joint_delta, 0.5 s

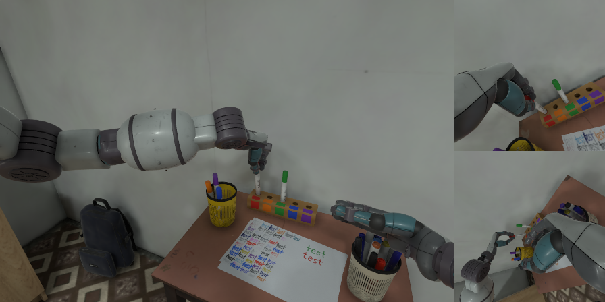R joints 19 28 -1 83 95 -70 41, 640 -245 248, -12 99 0, 81 10 -58, 40, tips 22 28 153, 34 88 154, 9 88 154. L joints 44 18 -50 85 -7 -70 64, 792 60 176, 22 6 -97, -94 -23 -23, 4, tips 22 -44 153, 34 -65 154, 8 -72 155. Torso joints 561. Base. Camera 182 -328 595, 68 58 -45, 64 -77 -2

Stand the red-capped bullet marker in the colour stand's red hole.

R500500500501500500500501t500500500i500500500m500500500 L540478513409604508446496t499485495i499503499m500510496 B500500500
